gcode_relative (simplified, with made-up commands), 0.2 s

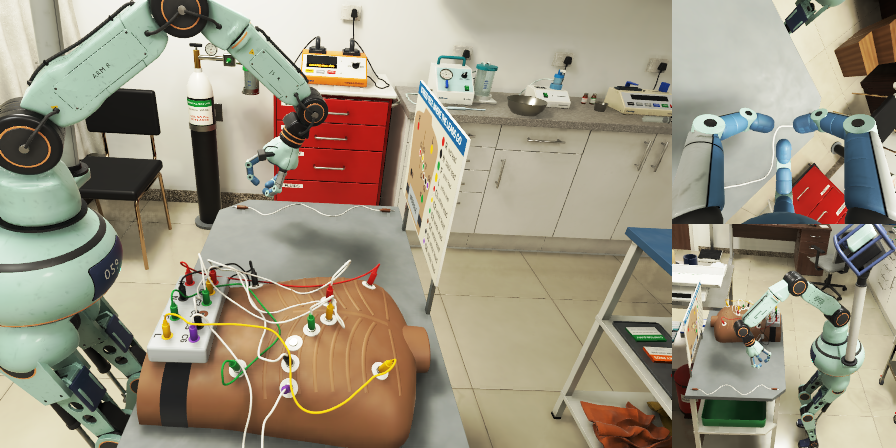R 394 226 113, -47 1 -88, -41 89 22, 25, tips 0 -21 133, 17 10 132, -18 10 133. Base. Camera 538 -828 631, 5 86 -50, 100 -2 6

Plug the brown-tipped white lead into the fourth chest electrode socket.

G91 G1 X-17.5 Y34.8 Z-20.7 A0.3 B1.6 C1.4 S25.4
